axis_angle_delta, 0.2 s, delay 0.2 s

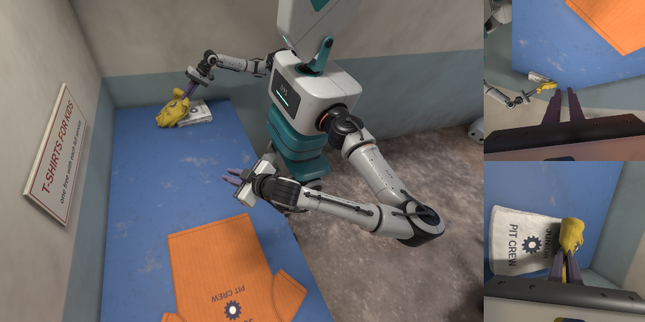R 459 -472 130, 62 7 -78, 78 9 62, 8. L 416 203 271, 29 -75 -59, 76 56 -34, 16. Base. Camera 564 619 858, -27 -60 -76, -94 33 8

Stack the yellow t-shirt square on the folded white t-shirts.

right position: -2.8 -0.3 -1.6; rotation: 0.04 -1.00 -0.04 1.8; gripper: 0.6
left position: 0.0 0.0 0.0
